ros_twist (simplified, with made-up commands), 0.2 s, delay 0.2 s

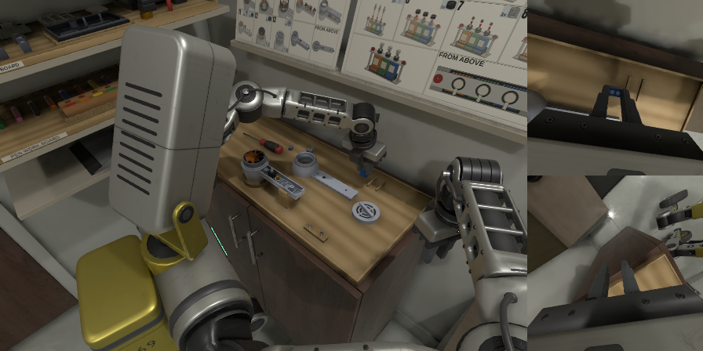R 482 -202 130, 0 0 -100, -97 23 0, 22. L 611 118 65, 26 6 -96, 23 -97 1, 21. Base. Camera 54 -359 683, 32 68 -67, 87 -49 -9

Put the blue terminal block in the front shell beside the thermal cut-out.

right_twist: {linear: {x: 0.000, y: 0.000, z: 0.000}, angular: {x: 0.00, y: 0.00, z: 0.00}}
right_gripper: {position: 0.022}
left_twist: {linear: {x: -0.054, y: 0.014, z: 0.023}, angular: {x: 0.01, y: 0.01, z: 0.37}}
left_gripper: {position: 0.015}
cmd_vel: {linear: {x: 0.000, y: 0.000}, angular: {z: 0.00}}
